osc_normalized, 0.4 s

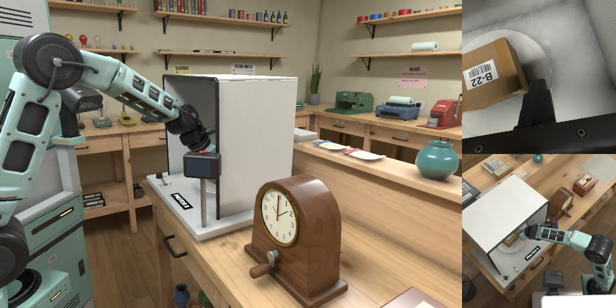R 560 353 1008, 43 38 -82, 66 -75 0, 0. Camera 795 -479 1329, -23 93 -28, 97 25 1

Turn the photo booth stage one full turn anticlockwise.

[-0.417, 0.339, 0.034, 0.005, -0.002, 0.049, 1.00]
